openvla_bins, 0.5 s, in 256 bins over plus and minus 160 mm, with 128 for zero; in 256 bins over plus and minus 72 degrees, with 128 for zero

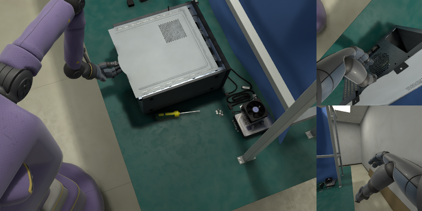R -161 411 820, 49 -31 82, 87 16 -46, 83, tips 17 -11 104, 26 92 107, 7 92 107. L -162 -157 1438, 93 -28 23, 10 -40 -91, 27, tips 17 -20 105, 26 -63 107, 7 -63 107. Camera 1400, 3 -39 -92

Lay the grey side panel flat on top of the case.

128 128 128 128 128 128 255 128 128 128 128 128 128 128 128 128 139 125 130 128 128 128 102 128 130 128 128 128 128 128 128 128
